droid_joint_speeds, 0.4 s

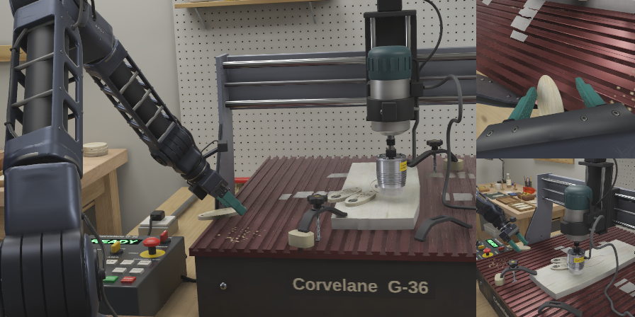R joints -113 42 -26 100 -45 25 99, 205 745 25, 53 39 -75, 59 -80 0, 76. Camera 649 -1023 527, -23 95 -21, 97 22 -6

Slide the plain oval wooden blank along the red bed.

[0.02, -0.02, -0.04, 0.07, -0.04, -0.08, 0.00, 0.31]
